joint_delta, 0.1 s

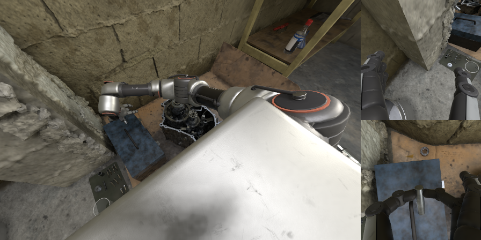R joints 58 10 -73 68 -146 77 -34, 658 -24 274, 43 -7 -90, 0 -100 7, 9, tips 0 -16 129, 23 78 145, 0 10 131, -23 86 142. L joints 30 106 -70 95 -3 43 140, 472 580 503, 59 -54 -60, -79 -55 -28, 126, tips 0 76 145, 23 -74 147, 0 -74 147, -23 -74 147. Torso joints 208. Base. Camera 105 -42 923, 42 -32 -85, -61 -79 0

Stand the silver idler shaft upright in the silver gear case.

R524549505604518530514491t500518488i500499500m500474479r500501499 B500500500
